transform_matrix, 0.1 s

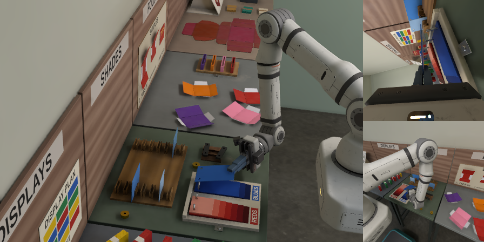R 425 -27 81, 52 84 -16, -19 -6 -98, 2. Base. Camera 413 1366 1067, 11 -85 -51, -99 -16 5
matrix: 0.834 -0.191 0.518 0.425 -0.537 -0.065 0.841 -0.027 -0.127 -0.979 -0.157 0.081; gripper: 0.002
base: 0.000 0.000 0.000

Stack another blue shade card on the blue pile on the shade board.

matrix: 0.832 -0.192 0.521 0.425 -0.540 -0.060 0.840 -0.027 -0.130 -0.980 -0.154 0.079; gripper: 0.000
